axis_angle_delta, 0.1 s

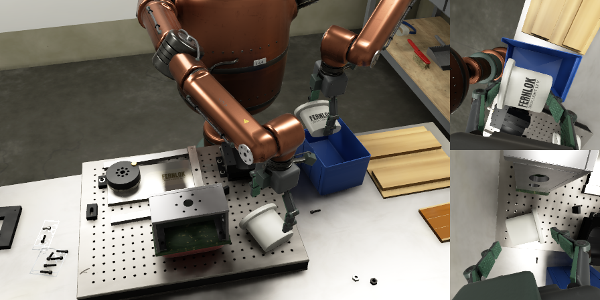R 702 -43 104, -7 -3 -100, -93 -37 7, 122. L 429 183 152, -11 -1 -99, 99 9 -11, 100. Camera 1491 -318 1061, -73 15 -67, 21 98 -1

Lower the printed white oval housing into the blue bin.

right position: 0.0 0.0 -1.8; rotation: 0.57 -0.80 -0.21 0.3
left position: -0.1 3.5 -1.7; rotation: 0.25 0.70 0.66 1.6; gripper: 8.6
